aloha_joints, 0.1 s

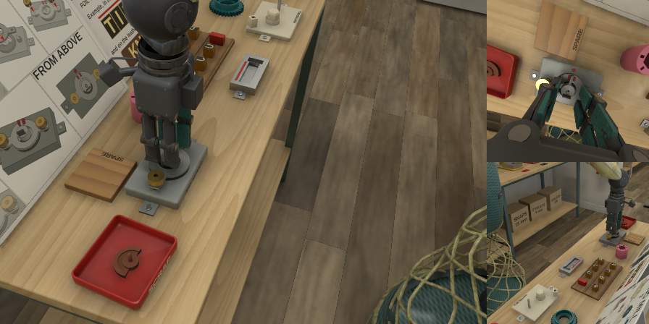R joints 136 14 16 95 -29 -48 54, 800 -208 68, -1 0 -100, -52 -86 0, 35. Torso joints 571. Camera 851 293 567, -22 -65 -73, -97 24 8
[2.374, 0.244, 0.280, 1.653, -0.506, -0.836, 0.942, 0.31, 0.571]

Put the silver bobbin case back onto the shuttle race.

[2.416, 0.248, 0.277, 1.689, -0.526, -0.799, 0.964, 0.67, 0.571]
